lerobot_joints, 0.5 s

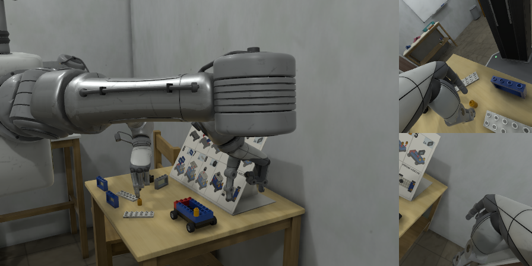R joints 65 85 -68 127 -124 63 -102, 522 -286 195, 2 9 -100, 99 -14 0, 56, tips 11 2 134, 16 100 136, 7 47 80, -11 43 71. L joints 71 64 -92 119 114 -46 -69, 462 177 52, 0 0 -100, 49 87 0, 21, tips 14 -24 134, 16 -77 135, 7 -46 79, -11 -44 71. Torso joints 708. Base. Camera -83 -928 566, 57 78 -25, 81 -59 0
{"right_j1.pos": 65.3, "right_j2.pos": 85.5, "right_j3.pos": -68.2, "right_j4.pos": 127.5, "right_j5.pos": -124.3, "right_j6.pos": 62.7, "right_j7.pos": -101.7, "right_grip.pos": 54, "right_thumb_x.pos": 10.6, "right_thumb_y.pos": 1.8, "right_thumb_z.pos": 134.1, "right_index_x.pos": 16.5, "right_index_y.pos": 99.8, "right_index_z.pos": 135.7, "right_middle_x.pos": 6.7, "right_middle_y.pos": 47.2, "right_middle_z.pos": 80.0, "right_ring_x.pos": -10.9, "right_ring_y.pos": 43.4, "right_ring_z.pos": 71.0, "left_j1.pos": 71.0, "left_j2.pos": 63.7, "left_j3.pos": -92.1, "left_j4.pos": 118.8, "left_j5.pos": 113.6, "left_j6.pos": -45.7, "left_j7.pos": -69.3, "left_grip.pos": 20, "left_thumb_x.pos": 14.3, "left_thumb_y.pos": -24.3, "left_thumb_z.pos": 133.9, "left_index_x.pos": 16.4, "left_index_y.pos": -76.7, "left_index_z.pos": 135.3, "left_middle_x.pos": 7.2, "left_middle_y.pos": -46.4, "left_middle_z.pos": 79.5, "left_ring_x.pos": -11.1, "left_ring_y.pos": -43.9, "left_ring_z.pos": 71.0, "t1.pos": 707.8, "forward.pos": 0.0, "left.pos": 0.0, "turn_left.pos": 0.0}

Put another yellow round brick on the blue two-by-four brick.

{"right_j1.pos": 65.3, "right_j2.pos": 85.5, "right_j3.pos": -68.2, "right_j4.pos": 127.5, "right_j5.pos": -124.2, "right_j6.pos": 62.7, "right_j7.pos": -101.7, "right_grip.pos": 53, "right_thumb_x.pos": 10.6, "right_thumb_y.pos": 1.9, "right_thumb_z.pos": 134.2, "right_index_x.pos": 16.5, "right_index_y.pos": 99.8, "right_index_z.pos": 135.7, "right_middle_x.pos": 6.7, "right_middle_y.pos": 47.2, "right_middle_z.pos": 80.1, "right_ring_x.pos": -10.9, "right_ring_y.pos": 43.5, "right_ring_z.pos": 70.7, "left_j1.pos": 70.4, "left_j2.pos": 62.1, "left_j3.pos": -92.4, "left_j4.pos": 117.4, "left_j5.pos": 112.9, "left_j6.pos": -45.5, "left_j7.pos": -69.1, "left_grip.pos": 15, "left_thumb_x.pos": 15.3, "left_thumb_y.pos": -28.3, "left_thumb_z.pos": 133.9, "left_index_x.pos": 16.4, "left_index_y.pos": -72.7, "left_index_z.pos": 135.3, "left_middle_x.pos": 7.1, "left_middle_y.pos": -46.6, "left_middle_z.pos": 79.3, "left_ring_x.pos": -11.2, "left_ring_y.pos": -43.9, "left_ring_z.pos": 71.1, "t1.pos": 708.0, "forward.pos": 0.0, "left.pos": -0.1, "turn_left.pos": 0.0}
